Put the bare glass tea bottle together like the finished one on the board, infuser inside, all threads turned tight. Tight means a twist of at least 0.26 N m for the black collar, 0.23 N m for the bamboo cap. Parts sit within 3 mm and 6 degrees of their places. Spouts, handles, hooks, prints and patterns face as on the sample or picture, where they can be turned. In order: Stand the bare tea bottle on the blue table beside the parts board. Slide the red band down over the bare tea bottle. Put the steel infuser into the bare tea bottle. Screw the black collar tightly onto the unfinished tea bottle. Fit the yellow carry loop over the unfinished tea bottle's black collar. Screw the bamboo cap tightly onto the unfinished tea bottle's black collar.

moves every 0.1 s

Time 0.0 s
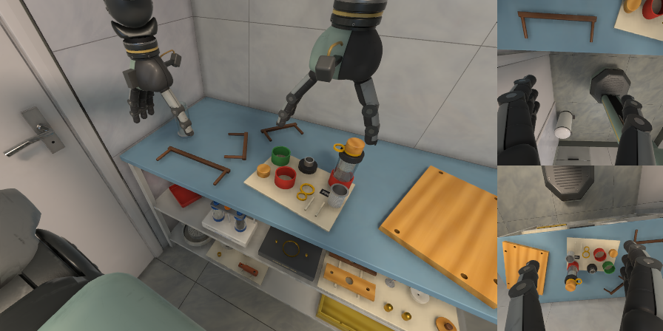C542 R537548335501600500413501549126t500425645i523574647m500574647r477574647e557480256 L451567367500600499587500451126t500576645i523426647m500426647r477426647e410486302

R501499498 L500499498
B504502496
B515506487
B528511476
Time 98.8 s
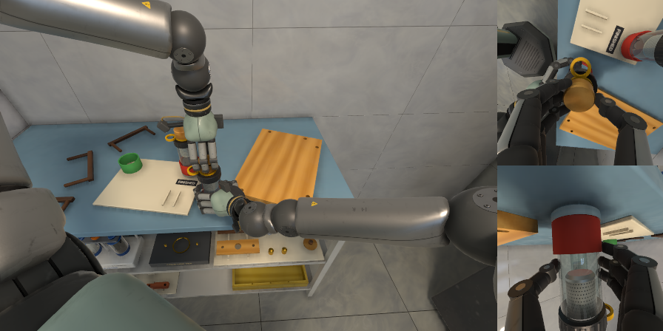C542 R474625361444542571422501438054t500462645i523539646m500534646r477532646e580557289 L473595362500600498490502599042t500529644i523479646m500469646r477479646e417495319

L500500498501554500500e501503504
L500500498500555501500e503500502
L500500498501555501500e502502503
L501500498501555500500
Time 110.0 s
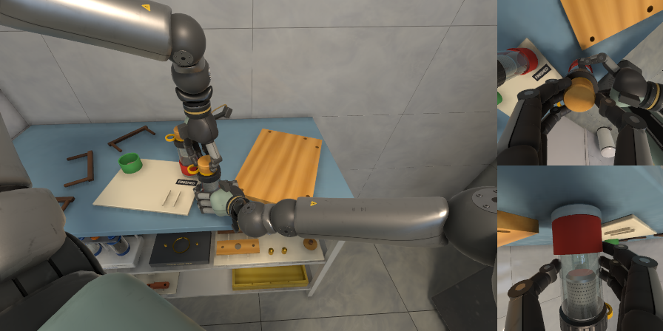C542 R474625361446542572420501440054t500463644i523540646m500535647r477533646e580558289 L473596362499600499566500425042t500529645i523478646m500469647r477481646e417495319

R501498500499500500500t500501500i500500501m500499500r500499500 L501499499501499500500
R501498500499500500500t500499500i500501500m500501500r500501500
hold
Rt500499500i500500499m500501500r500501500
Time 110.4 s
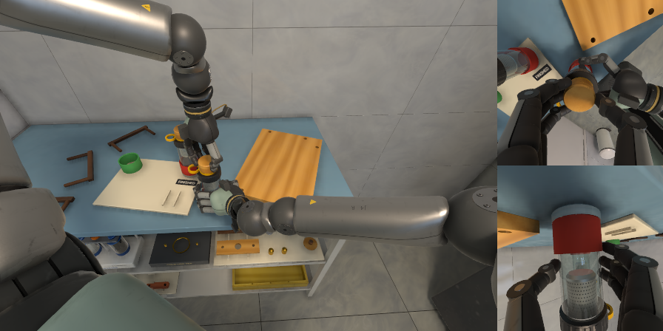C543 R474625362446544572420500441059t500461644i523541647m500537647r477535647e580557289 L473596362499600500567501426042t500529645i523478646m500469647r477481646e417495319

R501498499i500501500 L500499499500499500500
Rt500496500i500505500m500505500r500505500 L500499499500494500500
R501498498t500491500i500509500m500510499r500512499 L500499498500489500500
R505498492t500487500i500510500m500512499r500514500 L500499498500487500500
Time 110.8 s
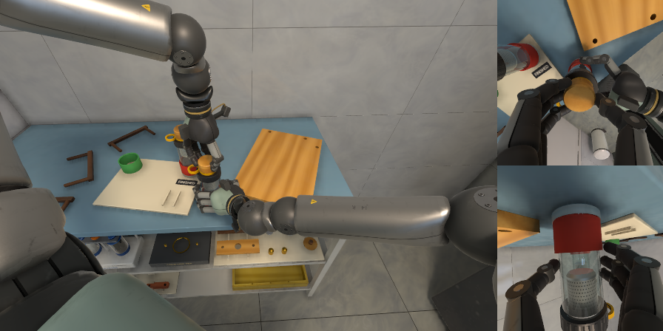C543 R474625362446544572420500440065t500458644i523545647m500541647r477539647e580557289 L473596362499600500573501432042t500529645i523478646m500469647r477481646e416495320

R511497485t500487500i500511500m500512499r500514500 L501499498500487499500
R518496477t500489500i500510500m500510500r500511500 L501499498500492499500
R521495471i500506500e523491492 Lt500475492i500512496m500518496r500509498
R525492467i500502500e526487490 Lt500491498i500504499m500506499r500503499
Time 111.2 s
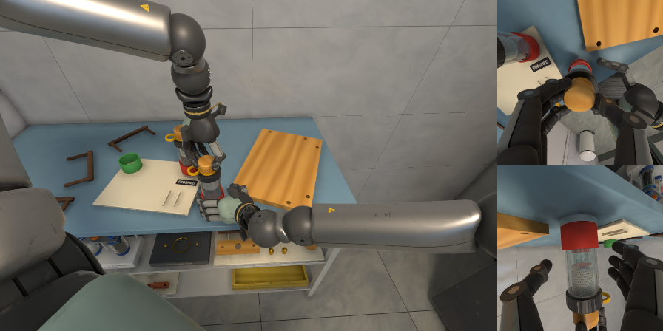C543 R481624353446544572420500440091t500445645i523557647m500554647r477554647e588555287 L473596362499600500581500441042t500529645i523478646m500469647r477481646e416496320

R525489467i500499500e527487489 Lt500501500i500499500m500499500r500499500
R520491473i500498500
R514493481 L501499499t500501500i500499500
R507496490 Lm500499500r500499500
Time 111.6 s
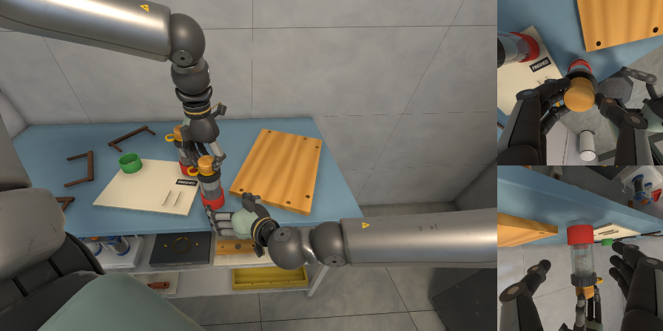C542 R490620342446544572420500440093t500444645i523556647m500555647r477555646e598550282 L473596362500600500581500441047t500532645i523477647m500467647r477479646e416496320

L500498499t500502500i500497500m500497500r500497500
L500491499t500506500i500491500m500493500r500490500
L500480499t500511500i500484500m500491500r500481500
L501467498t500514499i500484500m500490500r500482500e502489491
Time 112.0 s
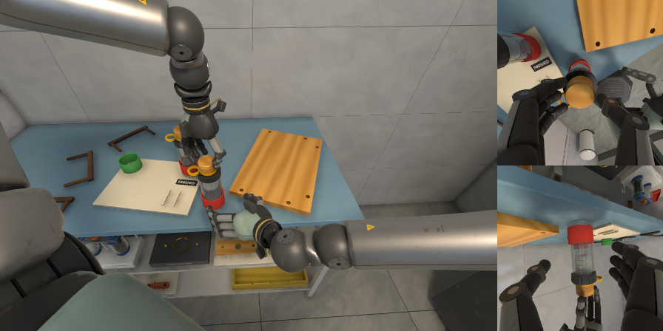C543 R490620341446544572420500440093t500443645i523556647m500555647r477555646e599550282 L473592362500600500581500441056t500536645i523469647m500462647r477471646e416494318

L500460497t500508500i500490500m500494500r500488500e503487489
L500465498t500503500m500498500
L500476498m500501500
L501487499m500502500
